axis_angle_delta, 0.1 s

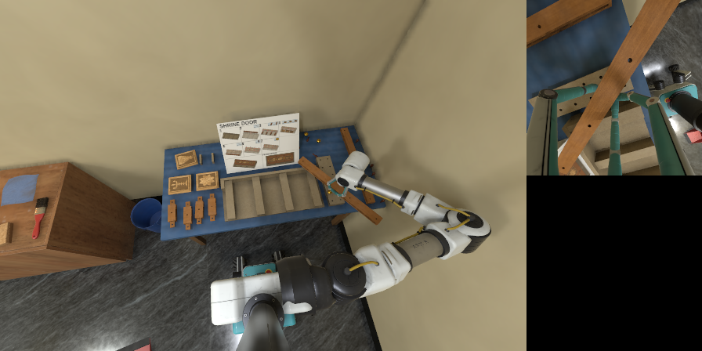R 405 -431 97, 0 -1 -100, -63 78 -1, 23, tips 0 -42 199, 3 5 199, -5 5 199. Base. Camera 38 -21 1155, 43 -5 -90, -13 -99 -1

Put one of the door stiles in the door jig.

position: 1.4 6.3 0.3; rotation: 0.01 0.05 1.00 11.0; gripper: 3.1; thumb: 0.0 2.1 -0.4; index: -2.3 -1.6 -1.4; middle: 2.2 -1.5 -1.3
base: 0.0 0.0 0.0
